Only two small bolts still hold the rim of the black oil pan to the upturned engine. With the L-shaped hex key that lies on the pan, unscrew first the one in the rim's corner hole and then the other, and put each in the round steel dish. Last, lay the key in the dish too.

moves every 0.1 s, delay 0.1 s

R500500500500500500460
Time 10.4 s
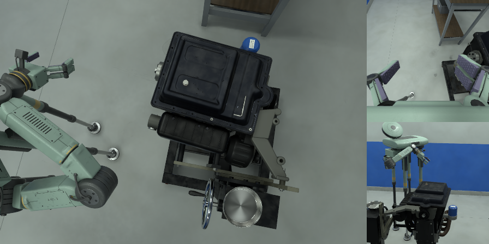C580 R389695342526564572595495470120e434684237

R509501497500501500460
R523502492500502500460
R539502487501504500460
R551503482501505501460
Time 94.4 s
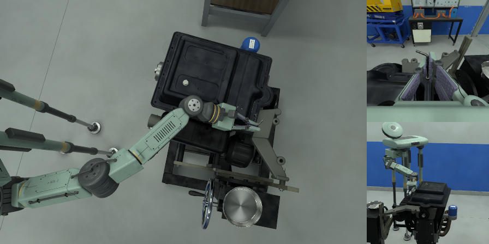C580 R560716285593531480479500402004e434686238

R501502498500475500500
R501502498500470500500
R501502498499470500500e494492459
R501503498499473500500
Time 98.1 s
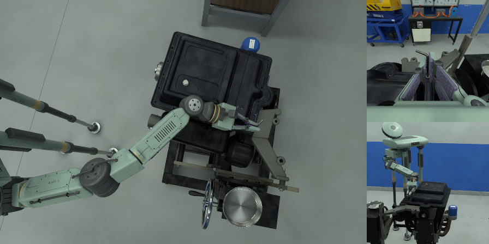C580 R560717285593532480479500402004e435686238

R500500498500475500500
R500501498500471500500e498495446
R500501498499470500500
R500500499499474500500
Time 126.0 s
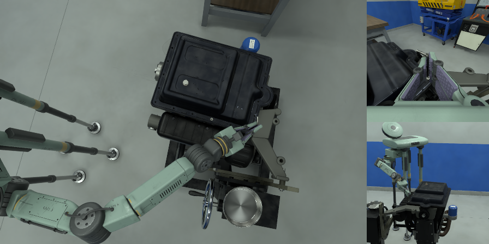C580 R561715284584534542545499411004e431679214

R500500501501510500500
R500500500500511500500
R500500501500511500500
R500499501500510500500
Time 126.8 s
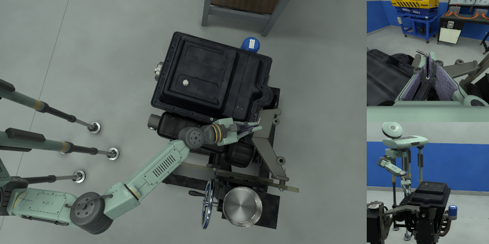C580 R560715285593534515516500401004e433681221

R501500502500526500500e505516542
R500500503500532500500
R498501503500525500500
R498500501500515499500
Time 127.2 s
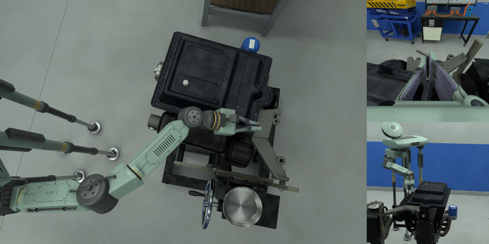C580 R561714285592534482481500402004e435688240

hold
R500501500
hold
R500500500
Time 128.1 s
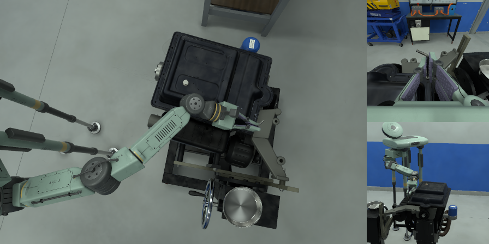C580 R560716286590534474472500404004e435691245

R500503500500499500500
R500503500500497500500
R500501499500492500500
R500500499500487500500
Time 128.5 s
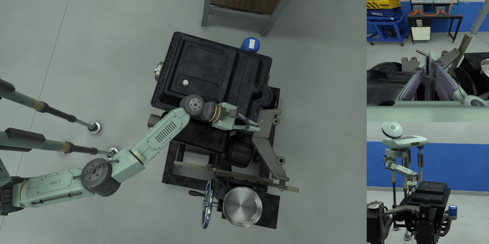C580 R560717285592534479478500403004e435689240

R501500498500480500500
R501500498500474500500
R501500498500470500500
R501500499500471500500e495494460
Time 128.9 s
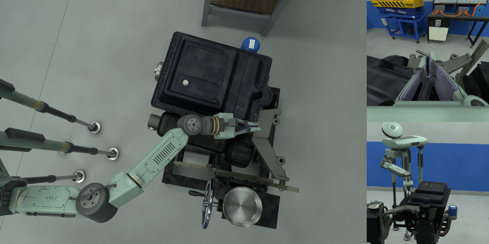C580 R560717285593534512513501401004e434685220

R500500499499478500500
R500500500499485500500
R500500500500489500500
R500500500500489500500e499499495
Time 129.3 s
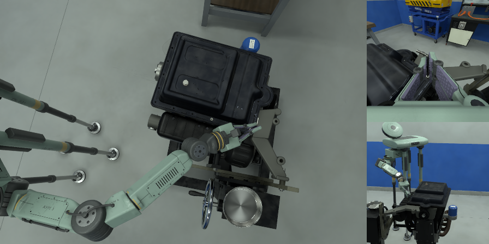C580 R561717284587534536538500408004e433683213

R500500500500488500500
R500500500500489500500
R501500501500490500500
R501499502500490500500
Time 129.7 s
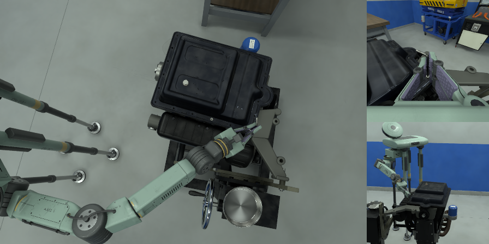C580 R561717284580535549552500415004e434689209

R501499500501489499500
R500499500501489499500
R501499500501488499500
R501499500501486499500
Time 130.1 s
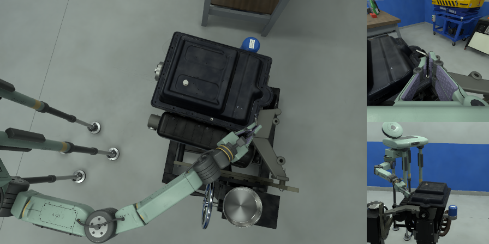C580 R561717284571535561566500424004e436703208

R500497500501488499500
R500495500
R500493501500502499500
R500496501500509500500
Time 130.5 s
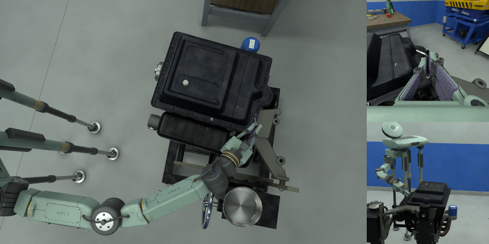C580 R561715284565534568572500431004e437707212

R500499500500513500500
R499499501500513500500
R499499501499513500500
R499500502499513500500
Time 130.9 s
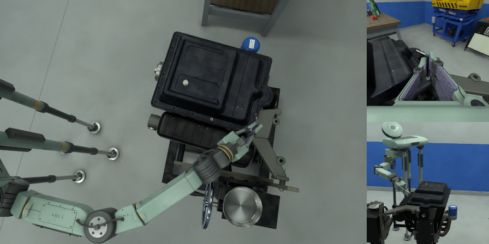C580 R561715284577534554558500419004e435695207

R499500501500513501500
R500500500501512501500e490456524
R500500498500511501500
R500501498500510501500
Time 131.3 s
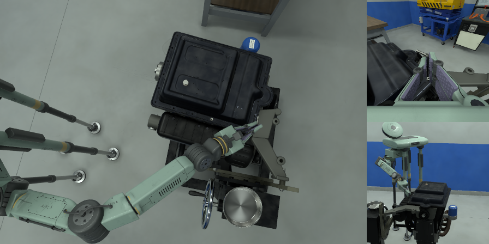C580 R561715285585534541544500410004e431678215

R500500500500510500500e500498506
R500500501501510500500
R500499502501510500500
R500500500500510500500
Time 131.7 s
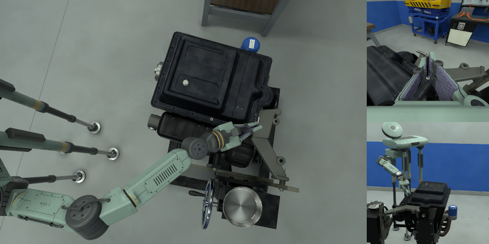C580 R560714285590534529530500405004e432678217

R500500500500510500500
R500500500500510500500
R500500501500510500500
R500500501500511500500
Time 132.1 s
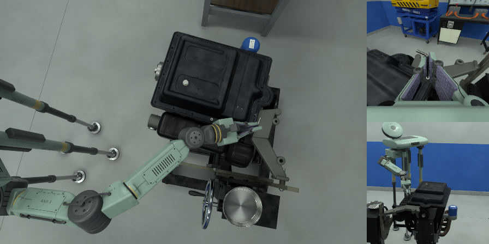C580 R560714285593534515516500401004e432679222

R501500501500519500500e505511528
R501500502500531500500
R499501503500530500500
R497501503499520500500
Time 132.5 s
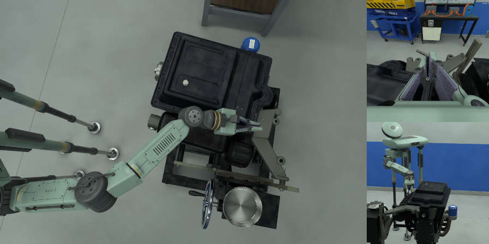C580 R561714286592534482481500402004e434686240

R499500499500510500500
R500500500500503500500
hold
hold
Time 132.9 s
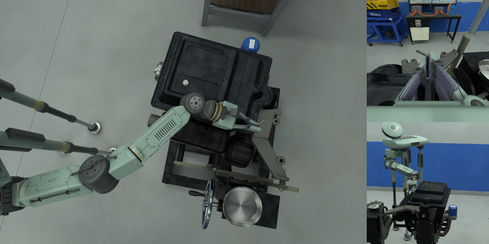C580 R560714286590534474473500404004e434689246

hold
R500500500
R500501500
R500503500
R500504500
R500504500
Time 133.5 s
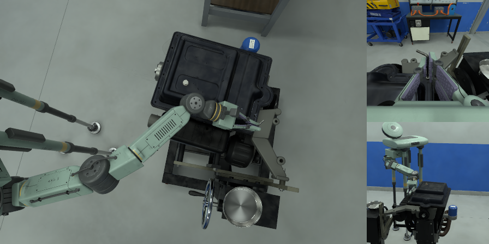C580 R560715286590534474473500404004e434689246

R499504500
R499503500500499500500
R500503500500497500500
R501501499500493500500
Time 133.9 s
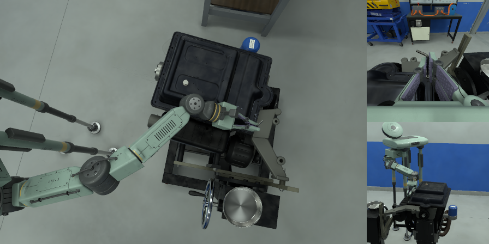C580 R560717286591534476474500403004e434688244

R501500499500487500500
R501500498500480500500
R501501498500474500500
R501501498500470500500e499500444
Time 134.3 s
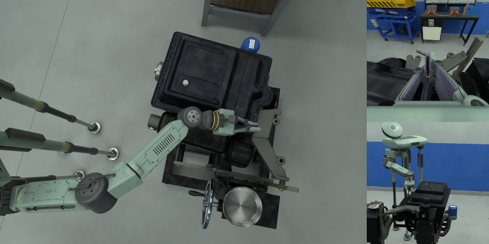C580 R560717285594534502502500400004e434683227

R501501499500471500500
R501500499500478500500
R500500500499485499500
R500501501499488500500
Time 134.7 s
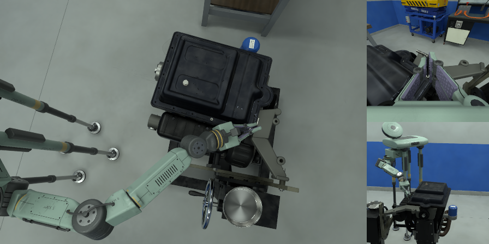C580 R560717284588534533535500406004e433684213

R500501500500489500500e499498496
R500501500500489500500e501505494
R501501500500489500500
R501500501500489500500
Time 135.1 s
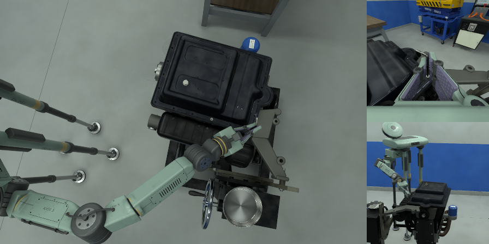C580 R561717284582534547550500413004e433686210

R501500501500489500500
R501499501501489499500
R501499500501489499500
R501499500501488499500
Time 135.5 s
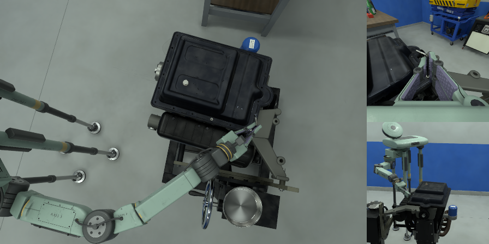C580 R561717284573535559563500422004e435701207

R501499500501486499500
R501498500501489499500
R500495500
R500493501500503499500
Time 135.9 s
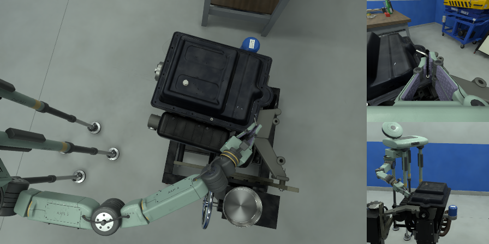C580 R561716284564534569573500432004e437707212

R500495501500510500500e497493487
R500499500500513500500e496484485
R499499501500513500500
R499500500500513500500
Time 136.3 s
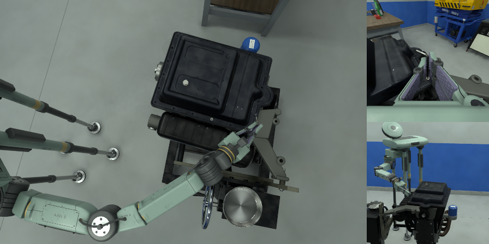C580 R561715284575534557561500421004e435700207

R499500501500514501500
R499500500500514501500e494459512
R499500500500513501500
R500501500500513501500
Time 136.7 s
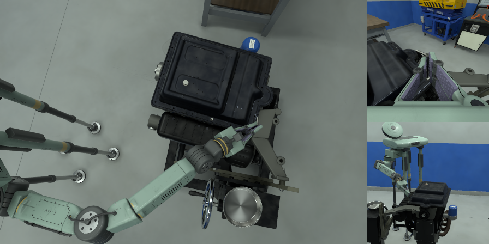C580 R560715284584534542545499411004e433685211

R501500500500513500500
R500499501501513500500
R500499501501513500500
R500500501500513500500
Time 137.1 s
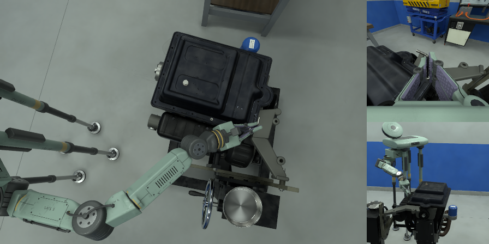C580 R560715284590534526527500404004e433685214

R500500501500512500500
R500500500500513500500
R500500501500519500500
R501500502500531500500
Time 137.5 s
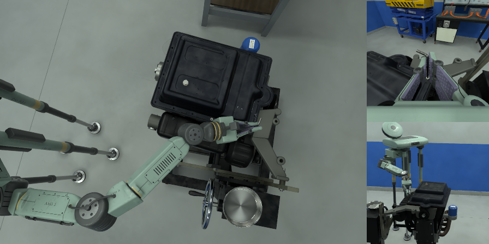C580 R561715285594534506507500400004e435686222

R500500503500532500500
R498501503499522500500
R498500500499511500500
hold
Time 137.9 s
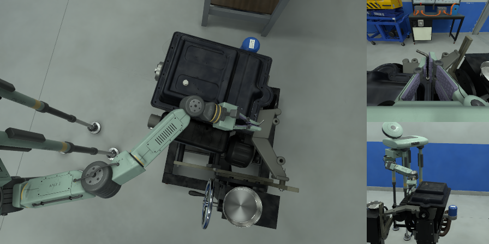C580 R560714285590534475473500404004e435691244

hold
hold
hold
R500502500500500499500
R500504500
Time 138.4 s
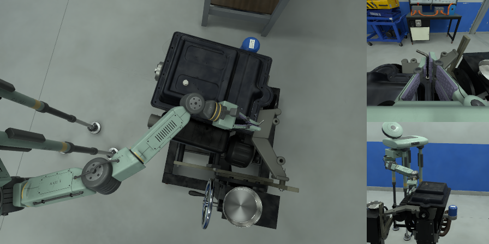C580 R560715286591534474473500404004e435691244

R500505500501500499500
R500504500
R500503500500499500500
R501503500500497500500
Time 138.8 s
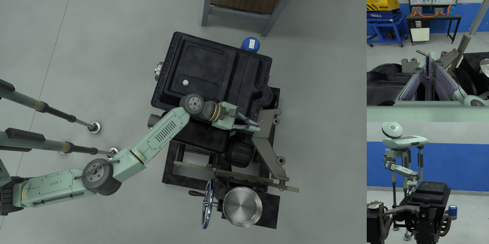C580 R560716286591533475473500404004e435692243

R501502500500494500500
R501500499500489500500
R501500499500481500500
R501500498500474500500e498485448
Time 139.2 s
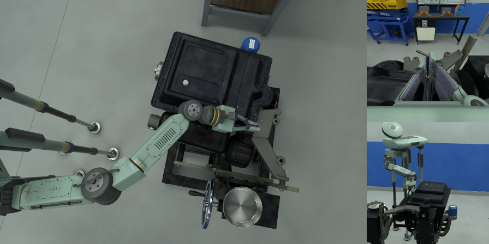C580 R560717285594534490490500401004e436689231

R501500498500471499500
R500500499500471499500
R500500499499477500500
R500500500499484500500
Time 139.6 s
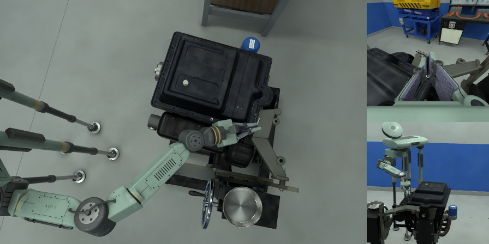C580 R560717284590533528529501404004e434686213

R500501501499488500500
R500501500500489500500
R500501500500488500500e498495498
R500501500500490500500
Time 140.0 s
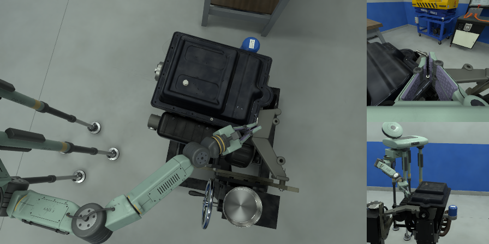C580 R560717284584533543546500411004e433684211

R501501500500491500500e503514493
R501500502500491500500
R500500501500490500500
R501499500501490500500
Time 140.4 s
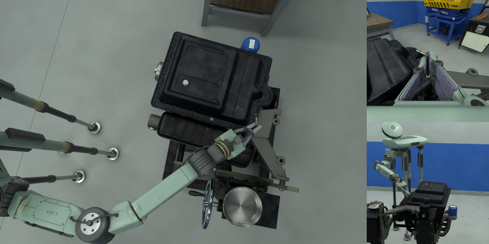C580 R561717284577534553557499418004e434694207

R501499500501491500500
R501499500501490499500
R501499500501488499500
R501498500501488499500
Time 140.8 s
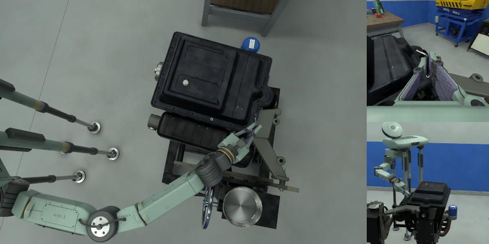C580 R561717284568534565569500428004e436706209

R500496500
R500493501501501499500
R500493501500507499500
R500499501500511500500
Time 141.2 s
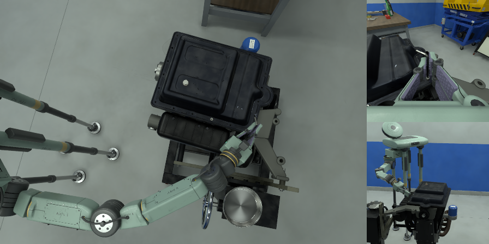C580 R561715284568533566570500429004e436706210

R499500500500512500500
R499499500500512501500
R499500501499512501500
R499500501500513500500
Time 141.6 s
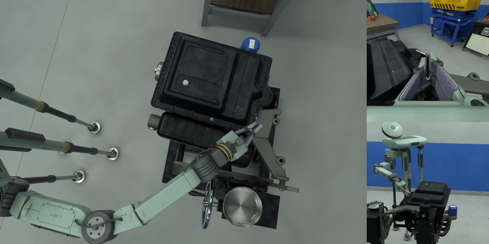C580 R561715284578533553556500417004e434693207

R500501500500512500500e490451523
R500499499500509501500e491463525
R499502499500507502500e495481515
R500501500501507501500
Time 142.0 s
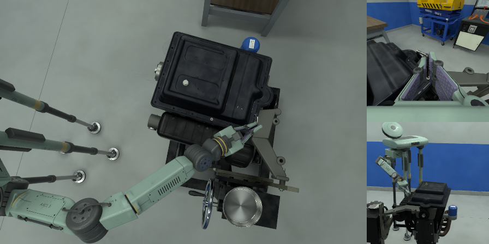C580 R560715284584533542545499411004e431677216

R500500500501508500500
R501499500500508500500
R501499499500508500500
R500500500500508500500
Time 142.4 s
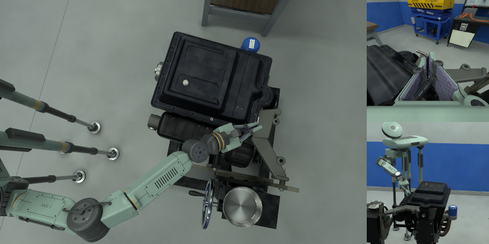C580 R560714284589533532534500406004e432680215

R500500500500508500500
R500500501500507500500
R500499501500507500500
R500500501500507500500
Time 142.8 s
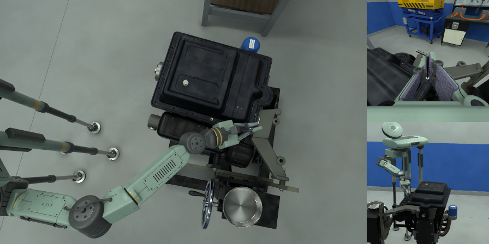C580 R560714285592533523524500403004e433681218

R500500501500508500500
R499500500500508500500
R499500501500507500500
R500500501500511500500
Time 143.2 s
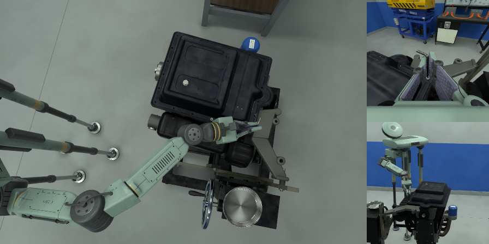C580 R560714285594533512513500401004e433681221

R502500501500524500500e505515540
R501500503500532500500
R498501503500526500500
R498500501500515499500
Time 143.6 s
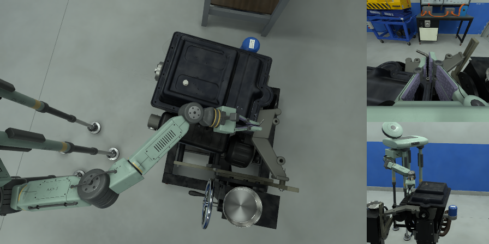C580 R561714286592533479478500402004e435688241

R499500499
hold
hold
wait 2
R500500500
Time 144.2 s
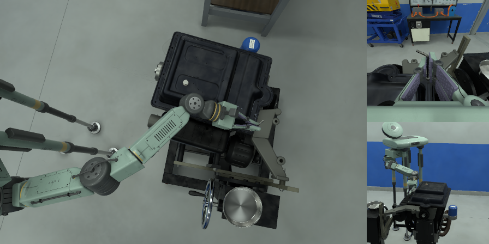C580 R560714286591533475473501404004e434689244

Re502505499
Re503508497
Re504512496
Re504512496
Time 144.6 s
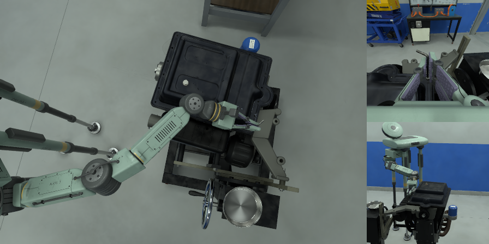C580 R560714286591533475473501404004e435692243

Re504513497
R501501499
R501504499499501500500
R500504500
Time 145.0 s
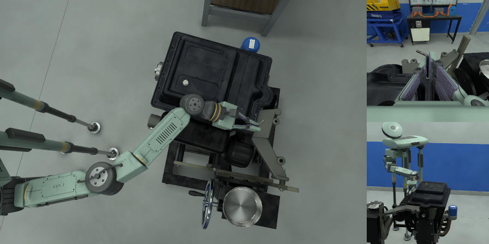C580 R561715285591533474472500404004e436696242

R499504501
R500503500500499500500
R501503499500498500500
R501502499500494500500
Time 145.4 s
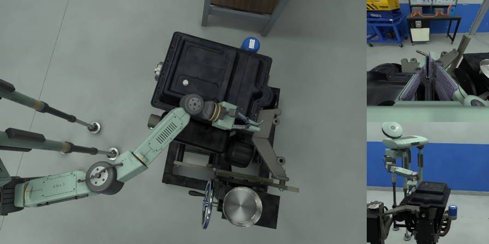C580 R560716286591533475474500404004e436696241

R500501499500490500500
R501500498500483500500
R501500498500476500500e500491448
R501501498500471500500
